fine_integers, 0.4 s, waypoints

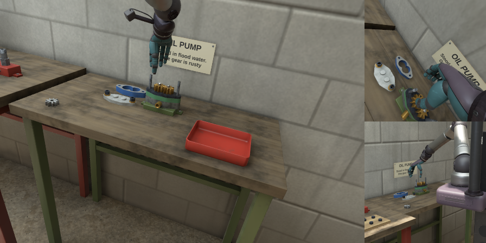R 597 -312 148, 0 0 -100, 96 29 0, 65, tips 15 7 124, 21 87 125, 4 87 126, -13 87 122, -28 88 109. Base. Camera -213 -498 389, 88 6 -47, 14 -98 14
59749,-31210,14848,-18711,-25228,32,6455,1518,725,12407,2126,8664,12531,417,8697,12566,-1253,8693,12181,-2751,8829,10935,0,0,0

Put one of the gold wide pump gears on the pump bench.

57840,-34258,9654,-17243,-26238,24,6413,1534,752,12408,2129,8711,12537,414,8678,12564,-1257,8674,12181,-2740,8827,10936,2,-8,0
